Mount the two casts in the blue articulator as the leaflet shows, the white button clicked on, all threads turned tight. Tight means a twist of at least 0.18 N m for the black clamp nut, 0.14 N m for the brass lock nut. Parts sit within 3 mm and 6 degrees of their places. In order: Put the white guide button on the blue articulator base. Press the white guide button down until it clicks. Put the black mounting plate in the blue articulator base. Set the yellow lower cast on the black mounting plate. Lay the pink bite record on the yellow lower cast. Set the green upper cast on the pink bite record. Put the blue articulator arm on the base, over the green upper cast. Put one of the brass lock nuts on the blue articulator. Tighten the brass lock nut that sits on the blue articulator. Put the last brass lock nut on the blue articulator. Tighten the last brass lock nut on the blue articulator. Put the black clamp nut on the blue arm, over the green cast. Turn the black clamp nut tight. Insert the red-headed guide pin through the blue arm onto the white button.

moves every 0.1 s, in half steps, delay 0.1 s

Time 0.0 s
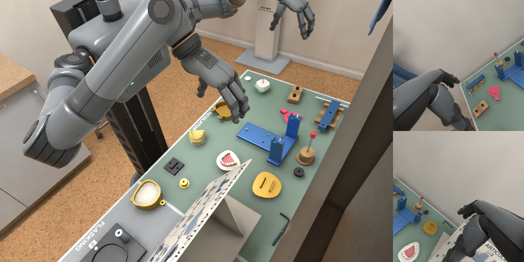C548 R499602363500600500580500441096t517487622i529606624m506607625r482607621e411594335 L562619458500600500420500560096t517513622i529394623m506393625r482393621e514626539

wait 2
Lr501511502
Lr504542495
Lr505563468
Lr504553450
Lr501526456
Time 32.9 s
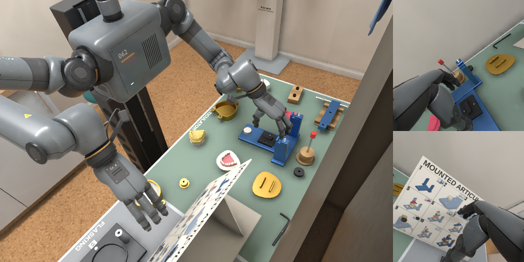C548 R450630319500600500569500428096t517487622i529606623m506607625r482607621e352562365 L538670397501600500419501558080t517501624i528405625m506404625r487460567e503663492

R492420487 L494406501500506500500e530468468
R493440491e490506501 L484436504500518500500
R497460494e491514493 L473462508500532500500
R500480498e497510492 L455482508500544500500
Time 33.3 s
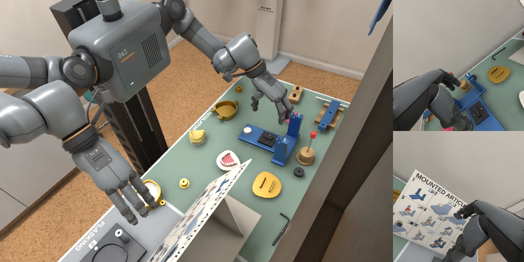C548 R448615317500600500569500428096t517487622i529606623m506607625r482607621e349562368 L535652398501600499425501566080t517501624i528405625m506404625r487460567e509658486

L443494510500554500500
L441502510500560500500
L443506510500562500500
L445508512500564500500
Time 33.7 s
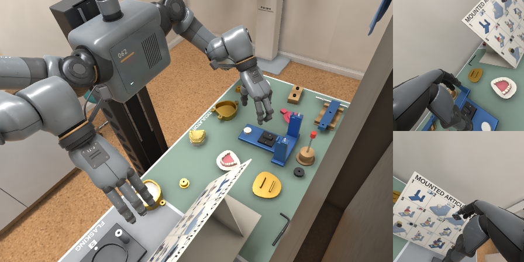C548 R448613317500600500569500428096t517487622i529606623m506607625r482607621e349563367 L523651400501600499458501591080t517501624i528405625m506404625r487460567e508659491

L445512512500564502500
L447512509498564502500
L447512509498566502500
L449512509500566502500
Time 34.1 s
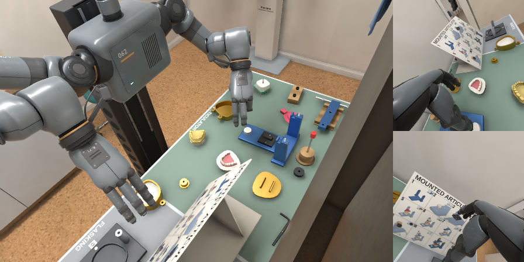C548 R448613317500600500569500428096t517487622i529606623m506607625r482607621e349563367 L511653402501600498507502600080t517501624i528405625m506404625r487460567e507660497

L451510509500564500500e501500492
L448510507500564500500
L448512507500566502500
L449512509500566502500
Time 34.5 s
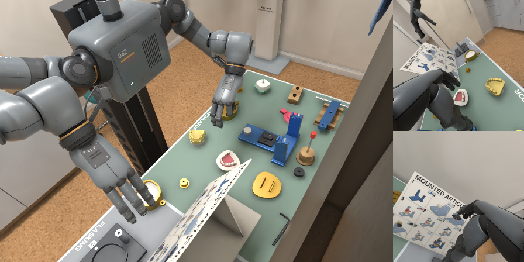C548 R448613317500600500569500428096t517487622i529606623m506607625r482607621e349563367 L499655404500600498554502584080t517501624i528405625m506404625r487460567e507660496

L447512509500564502500e525476489
L445514510500564502500e533468489
L447516509500564502500e532466484
L445520510500562502500e525470476
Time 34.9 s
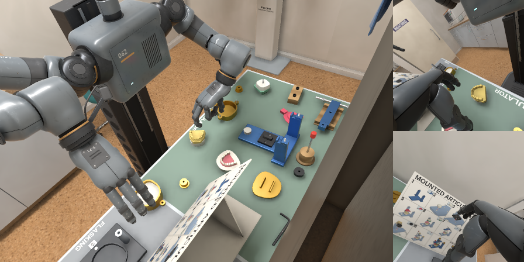C548 R448613317500600500569500428096t517487622i529606623m506607625r482607621e349563367 L487659406498600498588503548080t517501624i528405625m506404625r487460567e512655493

L445526508500560502500e523470475
L450534507500554500500e515480474
L461538507500544500500e511484478
L476540505500528502500e511486490
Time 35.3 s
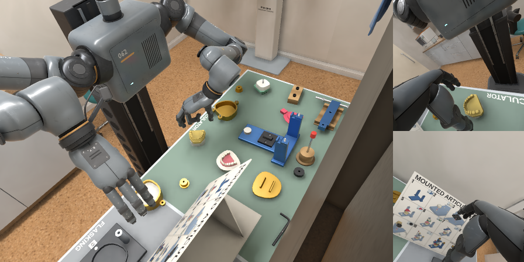C548 R448613316500600500569500428096t517487622i529606623m506607625r482607621e349563367 L476665408497600500600503506080t517501624i528405625m506404625r487460567e517649488

L492536501500514502500e504494499
L500522500500506500500
L500508500
hold
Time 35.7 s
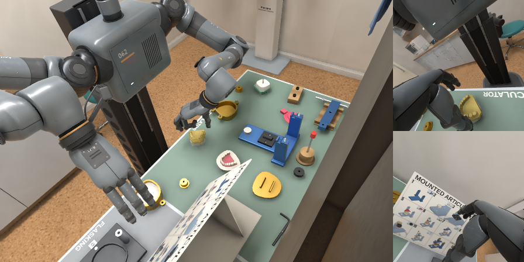C548 R449613317500600500569500428096t517487622i529606623m506607625r482607621e349563367 L474671409496600500600504495080t517501624i528405625m506404625r487460567e518648486

hold
L498518500
L498538502500502500500
L498546502
